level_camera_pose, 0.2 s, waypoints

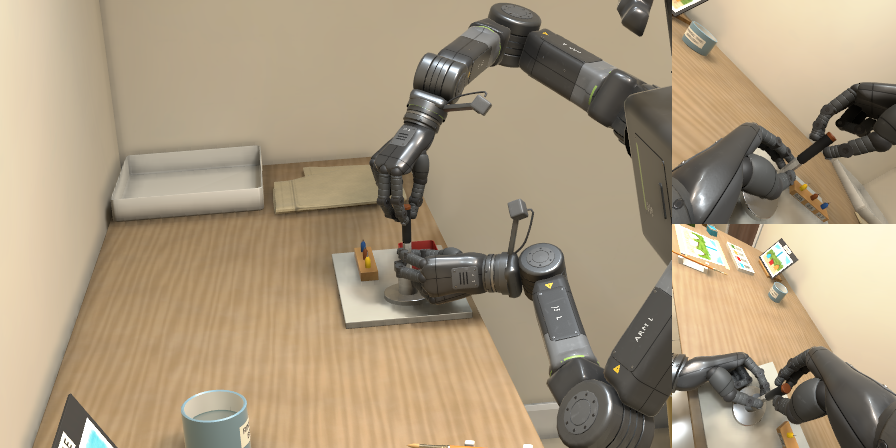R 76 586 1674, 0 100 -1, -73 -1 -68, 10, tips 15 34 124, 24 60 126, 6 58 125, -10 42 56, -22 42 51. L 78 658 1667, -56 9 83, 83 0 56, 6, tips 16 -36 124, 25 -56 126, 6 -57 125, -10 -43 56, -22 -42 51. Base. Camera 741, -2 34 94, 100 6 0
R519647668500600499427499432010t500500500i500500500m500500500r500500500l500500500 L520665667444509583583500556006t500500500i500500500m500500500r500500500l500500500 B500500500

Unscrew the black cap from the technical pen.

R519647668501600500409500458015t500496500i500503500m500505500r500500501l500499501 L519665667444509583583500556000t503479491i497514495m499509495l501502501 B499499500
